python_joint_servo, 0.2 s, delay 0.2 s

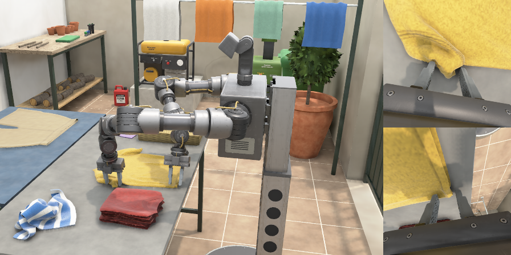R joints 90 -8 -110 115 -49 -21 -65, 321 127 24, 0 42 -91, -100 0 -1, 35. L joints 97 22 -120 83 -55 14 63, 590 178 25, 0 -18 -98, -100 0 0, 50. Torso joints 687. Base. Camera -21 1690 923, 16 -92 -37, -98 -18 1
right.servo_j([1.568, -0.135, -1.921, 2.002, -0.859, -0.360, -1.130])
right.gripper.move(0.035)
left.servo_j([1.692, 0.387, -2.088, 1.444, -0.958, 0.252, 1.098])
left.gripper.move(0.050)
torso.move(0.687)
base.move(0.000, 0.000, 0.000)

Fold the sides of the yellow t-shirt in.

right.servo_j([1.649, -0.155, -1.868, 2.028, -0.928, -0.277, -1.020])
left.servo_j([1.754, 0.377, -2.075, 1.463, -1.021, 0.283, 1.107])
